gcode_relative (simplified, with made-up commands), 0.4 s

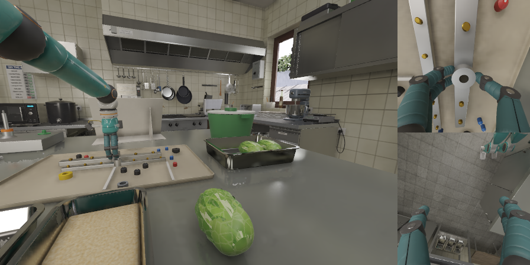R 385 -456 444, 0 0 -100, 0 100 0, 126, tips 0 -75 146, 12 74 147, -12 74 147. L 379 752 33, 6 8 -100, 45 89 9, 34, tips 0 27 145, 12 -24 146, -12 -24 146. Base. Head 45 10. Camera 174 66 230, 70 70 -17, 71 -71 0

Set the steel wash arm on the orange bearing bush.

T2 G91 G1 X0.0 Y0.2 Z4.3 A0.0 B0.0 C0.0 S18.1
T2 M100 (thumb) 0.0 -3.9 -1.6
T2 M100 (index) 0.0 4.8 -1.6
T2 M100 (middle) 0.0 5.1 -1.5
